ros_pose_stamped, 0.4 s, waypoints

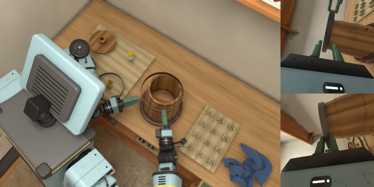R 442 -262 1135, 67 74 0, 0 0 -100, 18. L 396 -119 1133, 89 -46 0, 0 0 -100, 34. Base. Camera 108 -437 2292, 26 26 -93, 71 -70 0
right_pose: {position: {x: 0.4416, y: -0.2620, z: 1.1352}, orientation: {x: -0.662, y: 0.253, z: -0.253, w: 0.659}}
right_gripper: {position: 0.0177}
left_pose: {position: {x: 0.3964, y: -0.1189, z: 1.1330}, orientation: {x: -0.371, y: 0.603, z: -0.604, w: 0.367}}
left_gripper: {position: 0.0340}
base: {forward: 0.0000, left: 0.0000, turn_left: 0.000}

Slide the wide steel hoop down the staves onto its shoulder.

right_pose: {position: {x: 0.4413, y: -0.2622, z: 1.1355}, orientation: {x: -0.660, y: 0.253, z: -0.254, w: 0.660}}
right_gripper: {position: 0.0000}
left_pose: {position: {x: 0.4179, y: -0.1303, z: 1.1344}, orientation: {x: -0.372, y: 0.600, z: -0.606, w: 0.366}}
